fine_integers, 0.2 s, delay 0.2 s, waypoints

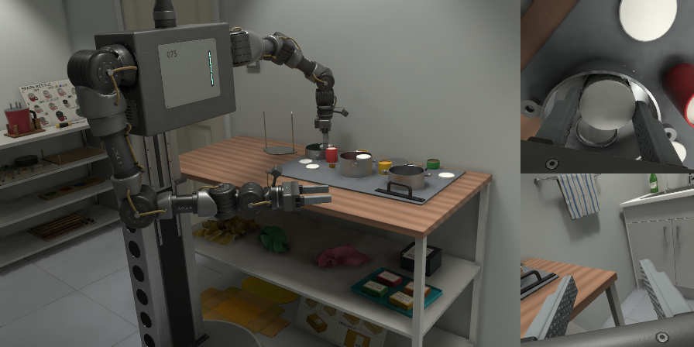R 476 137 932, 80 60 0, 60 -80 0, 64. L 62 797 856, 0 0 -100, 49 -87 0, 53. Base. Camera 1183 -969 1438, -61 72 -32, 77 63 -7
47583,13733,93198,-18452,-6167,-18501,6445,6206,79703,85640,30374,7934,-13,5278,0,0,0

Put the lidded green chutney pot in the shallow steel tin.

47619,13614,93170,-18456,-6136,-18330,6445,6172,79642,84566,30451,7792,-2,4077,-5,1,-4
